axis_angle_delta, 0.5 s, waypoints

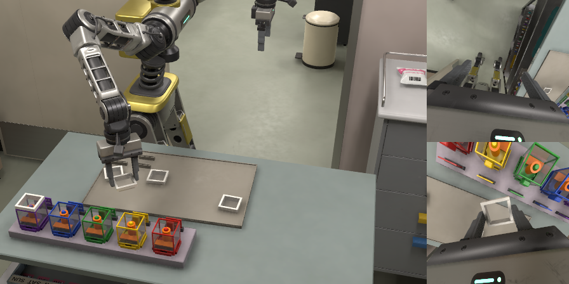R 126 -683 141, 7 -8 -99, -80 -60 0, 57. L 400 -53 307, 0 0 -100, 0 -100 0, 110. Base. Camera 676 -1867 1123, -20 80 -56, 97 24 0

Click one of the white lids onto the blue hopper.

right position: -10.0 -8.6 0.0; rotation: -0.01 0.00 -1.00 28.0; gripper: 4.7
left position: 0.0 0.0 0.0; rotation: 0.90 -0.06 0.43 0.1
base: 0.0 0.0 0.0
